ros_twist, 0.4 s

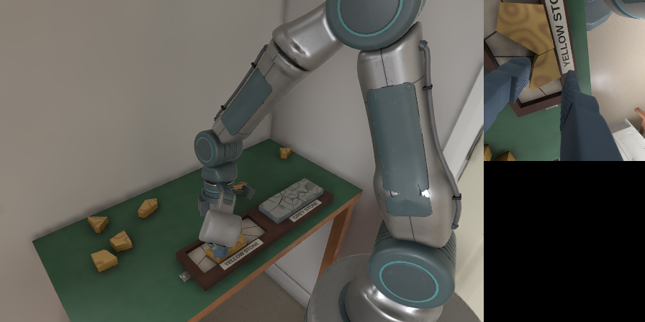R 383 62 60, -17 20 -96, -69 68 26, 42. Base. Camera 98 477 643, 42 -72 -55, -84 -53 5

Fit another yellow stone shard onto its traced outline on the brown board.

twist: {linear: {x: 0.049, y: -0.135, z: 0.050}, angular: {x: 0.01, y: 0.02, z: 0.30}}
gripper: {position: 0.039}
cmd_vel: {linear: {x: 0.000, y: 0.000}, angular: {z: 0.000}}
